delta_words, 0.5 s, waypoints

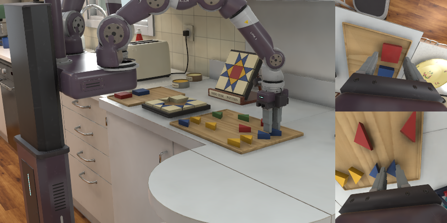R 318 467 1423, 0 100 0, 84 0 55, 27. L -215 441 2003, 1 100 0, -60 0 80, 70. Base. Camera 499, -1 27 96, 100 4 0

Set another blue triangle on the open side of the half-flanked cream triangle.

R left 6 up 33 away 9 ccw 2 close 3 L right 0 tipaway 0 B500500500
